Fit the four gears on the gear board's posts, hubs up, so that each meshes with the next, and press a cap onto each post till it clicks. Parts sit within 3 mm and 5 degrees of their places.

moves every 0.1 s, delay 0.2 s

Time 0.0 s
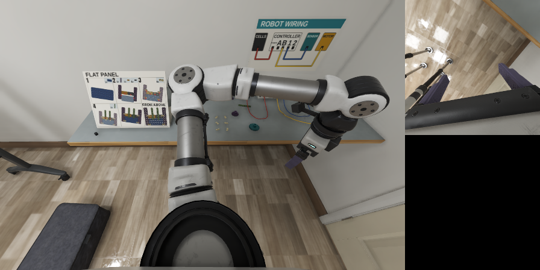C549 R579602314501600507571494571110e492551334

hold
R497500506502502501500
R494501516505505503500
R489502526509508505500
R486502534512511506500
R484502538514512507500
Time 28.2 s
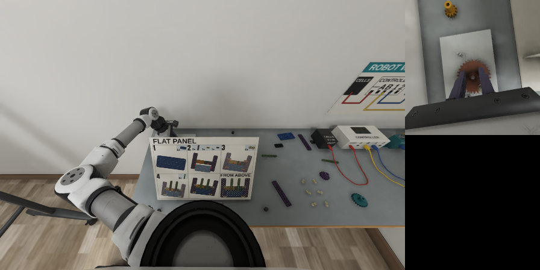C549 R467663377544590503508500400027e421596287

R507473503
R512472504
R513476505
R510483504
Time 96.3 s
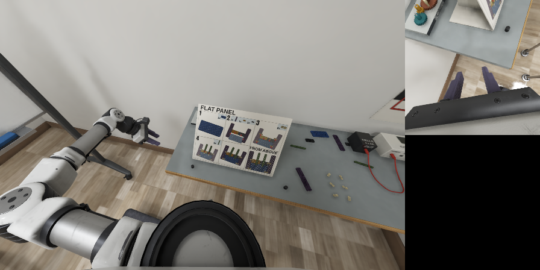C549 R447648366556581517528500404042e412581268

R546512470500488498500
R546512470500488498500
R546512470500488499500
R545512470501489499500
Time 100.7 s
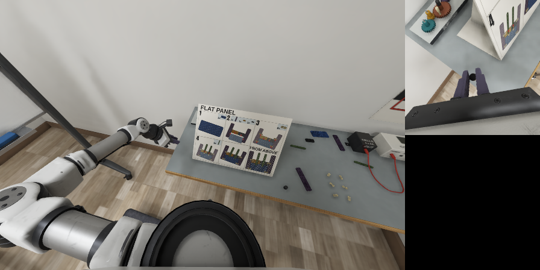C549 R469650371553579531551499414015e412578267

R519494550501504501500
R522495549500504500500
R525497548500504500500
R527499547501504500500
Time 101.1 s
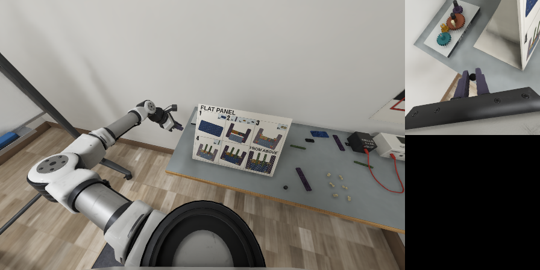C549 R474647391555579527544500410015e419580287

R530502546501503500500
R531504544501502500500
R534507541
R536510539501501501500
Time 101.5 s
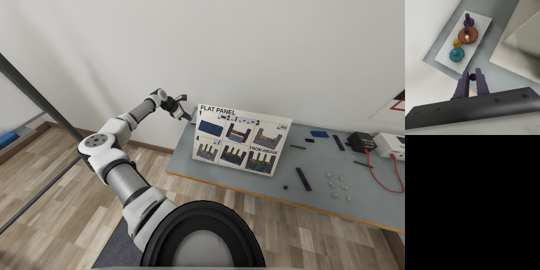C549 R486646410557579524539499408015e431584306

R535511537
R532511533
R526512524500500500500
R519511514
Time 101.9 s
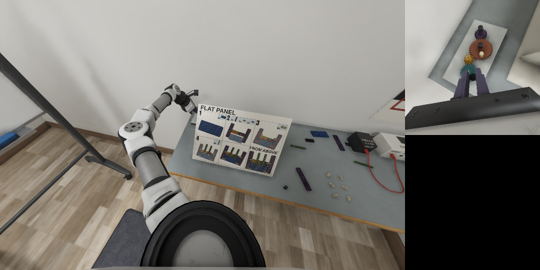C549 R500650425557579523538500407015e449588322

R510507506
hold
hold
R499500500
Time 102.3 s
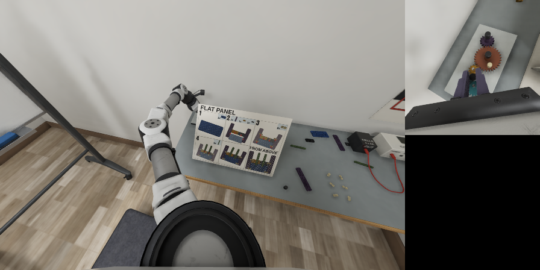C549 R507654430557579523538499407015e461591329

hold
R504501502
R510502504
R515503505
R514504505
R509505504
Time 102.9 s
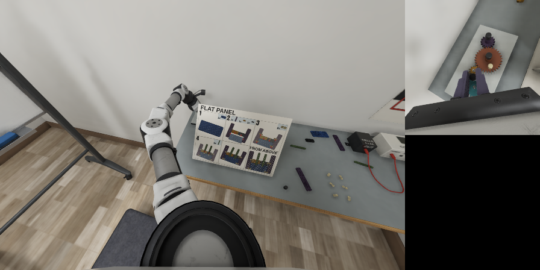C549 R508654431557579523538499407015e463591329

R504506502501500500500
R501506501
R500507500
R500506500
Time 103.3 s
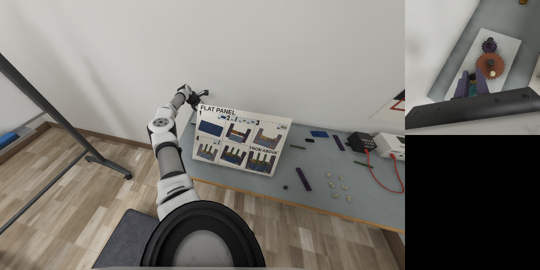C549 R512656433557579523538500407015e467592331

hold
hold
hold
R500503500
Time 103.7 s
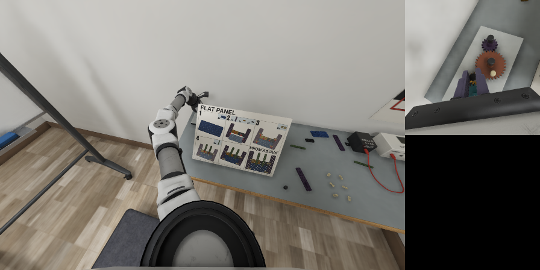C549 R512658433557579523537500407015e467593331

R500506500
R500507500
R500505501
R500506500
hold
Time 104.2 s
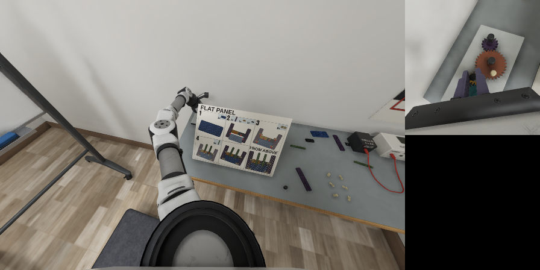C549 R512660433557579524538500407015e468594331

hold
R500507500
R500507501
hold
